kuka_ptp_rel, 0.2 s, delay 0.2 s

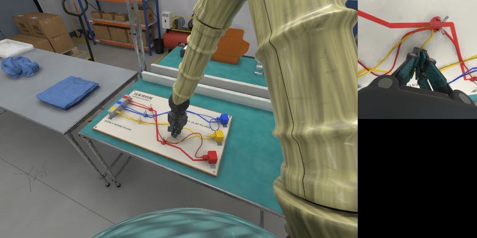R joints 135 -2 14 119 -41 -11 101, 651 -85 31, 14 4 -99, 76 64 13, 3. Torso joints 628. Camera 130 -13 660, 69 -11 -71, -16 -99 0

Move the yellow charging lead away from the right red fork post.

PTP_REL {A1 -1.15, A2 3.80, A3 0.36, A4 -1.31, A5 -5.10, A6 -2.10, A7 -8.52}
GRIP(0.0)
